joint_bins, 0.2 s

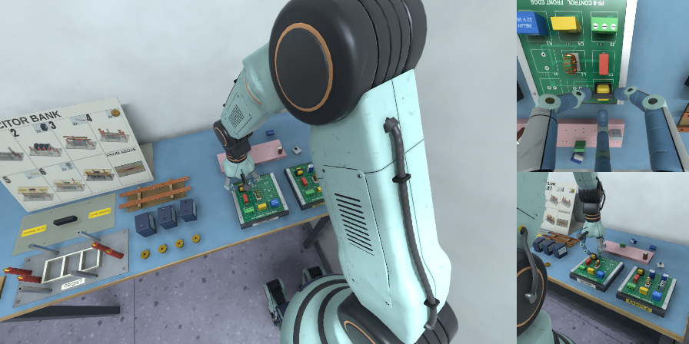R joints -19 27 113 -5 33 -40, 404 148 861, -2 0 -100, 46 89 -1, 37, tips 0 -28 147, 24 14 147, -21 12 146. Torso joints 255. Base. Camera 41 191 1489, 52 -15 -84, -28 -96 0

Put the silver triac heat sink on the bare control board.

128 128 128 128 128 128 71 128 128 128 128 128 128 127 128 129 128 128 128 128
